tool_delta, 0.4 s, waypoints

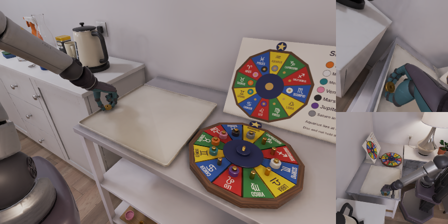R -274 439 730, 0 100 0, 64 0 77, 25, tips 15 25 124, 24 65 126, 6 66 125, -10 40 62, -21 39 56. Base. Camera 462, -1 55 84, 100 3 0

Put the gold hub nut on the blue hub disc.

R481503460500500494486t501509498i500496499m500497499r500500497l500500498 B500500500
